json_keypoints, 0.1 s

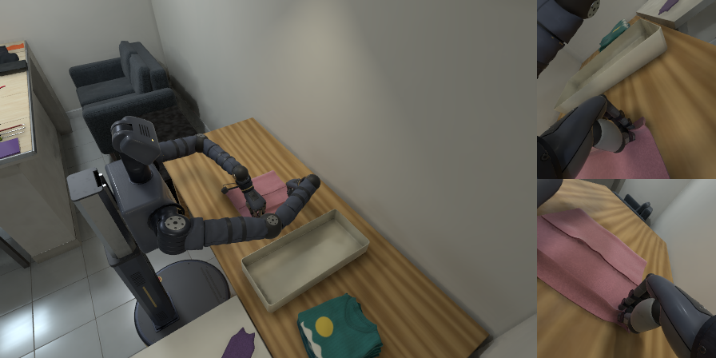R 655 -93 823, 0 6 -100, 0 100 6, 1, tips 14 32 125, 21 48 125, 3 48 126, -12 47 122, -28 49 109. L 435 -106 825, 0 -5 -100, -14 99 -5, 0, tips 15 -35 125, 22 -49 125, 5 -49 125, -13 -47 122, -27 -49 109. Base. Camera 27 -858 1896, 39 61 -69, 84 -54 0
{"right": {"points": [655.1, -99.6, 942.4, 654.6, -103.2, 822.0, 654.7, -82.5, 823.1], "thumb": [13.8, 32.4, 124.8], "index": [20.8, 48.3, 125.0], "middle": [2.8, 48.0, 125.7], "ring": [-12.4, 46.9, 121.8], "little": [-27.9, 48.6, 109.4]}, "left": {"points": [434.7, -99.9, 944.4, 433.3, -96.0, 824.1, 436.1, -115.8, 825.1], "thumb": [14.8, -35.4, 124.7], "index": [21.5, -49.5, 125.4], "middle": [4.5, -48.9, 125.3], "ring": [-12.7, -47.3, 121.7], "little": [-27.1, -48.7, 109.4]}, "base": [0.0, 0.0, 0.000]}

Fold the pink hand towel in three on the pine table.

{"right": {"points": [656.0, -97.7, 957.2, 654.9, -101.9, 836.9, 655.0, -81.9, 837.9], "thumb": [20.6, 74.1, 103.6], "index": [17.7, 26.3, 113.0], "middle": [5.4, 36.2, 119.1], "ring": [-12.4, 46.8, 121.8], "little": [-27.8, 48.5, 109.4]}, "left": {"points": [434.2, -98.9, 959.2, 432.8, -95.0, 838.9, 435.6, -114.8, 839.8], "thumb": [20.4, -75.6, 103.2], "index": [17.6, -26.4, 113.0], "middle": [5.0, -37.5, 119.0], "ring": [-12.5, -46.9, 121.1], "little": [-27.0, -48.7, 109.4]}}
